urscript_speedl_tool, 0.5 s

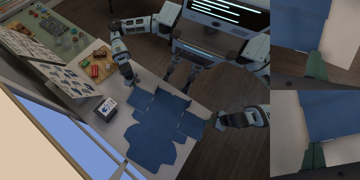R -16 893 423, 25 96 -12, -47 1 -88, 0. L 490 893 150, -25 96 13, 48 1 88, 0. Base. Camera 915, -1 92 40, 100 1 0

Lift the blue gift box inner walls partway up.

speedl(in_tool([0.028, 0.002, -0.027, 0.01, 0.10, 0.00]), a=5) # right
rq_move(243) # right
speedl(in_tool([0.027, -0.001, -0.028, 0.01, 0.13, 0.00]), a=5) # left
rq_move(254) # left
set_base([0.000, 0.000, 0.000])
